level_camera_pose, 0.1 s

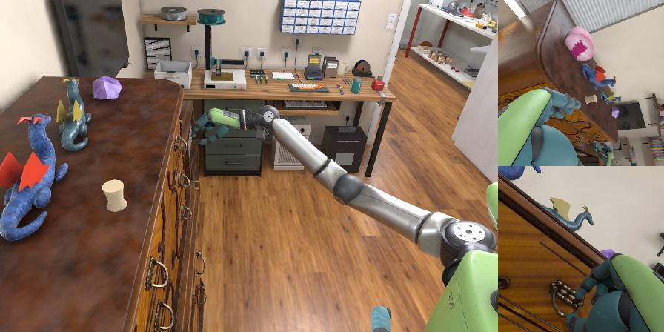R -130 557 949, -71 70 -5, -70 -71 -5, 11, tips 15 28 124, 16 65 125, 6 44 73, -10 40 65, -21 39 59. L 74 303 174, -10 -13 99, 92 -39 4, 96, tips 15 12 123, 21 -106 124, 4 -106 125, -13 -107 122, -28 -104 102. Camera 635, 2 57 82, 100 -4 0
R467639487429570495430429495011t500500500i500500500m500500500r500500500l500500500 L519576294490487599592461504096t500500500i500500500m500500500r500500500l500500500

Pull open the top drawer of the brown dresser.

R466640487429570495430429494017t499497501i499504501m500500501r500501501l499500500
